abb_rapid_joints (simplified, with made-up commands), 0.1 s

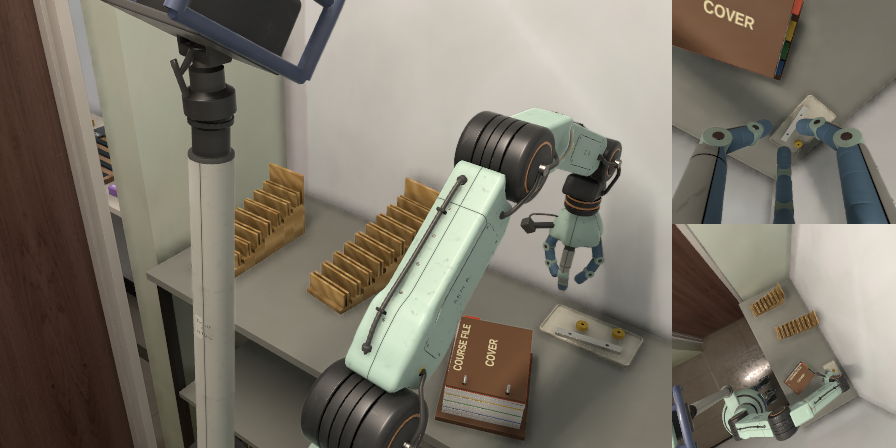R joints 4 35 75 0 64 -12, 586 -42 193, 0 -1 -100, 99 14 0, 33, tips 0 -24 146, 21 12 147, -21 12 147. Torso joints 300. Base. Camera -500 -321 949, 68 51 -53, 61 -79 0
MoveAbsJ [4.0,35.4,74.6,0.0,63.8,-12.1], v10, fine, tool0;
g_MoveTo 32.7;
Set_thumb [0.0,-24.0,146.3];
Set_index [21.3,12.3,146.7];
Set_middle [-21.1,12.3,146.7];
Set_torso [299.9];
Set_base [0.0,0.0,0.0];

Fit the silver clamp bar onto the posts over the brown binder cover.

MoveAbsJ [5.0,42.4,68.7,0.1,62.5,-13.2], v300, fine, tool0;
Set_thumb [0.0,-24.1,146.2];
Set_index [20.9,11.7,146.6];
Set_middle [-21.1,12.4,146.7];
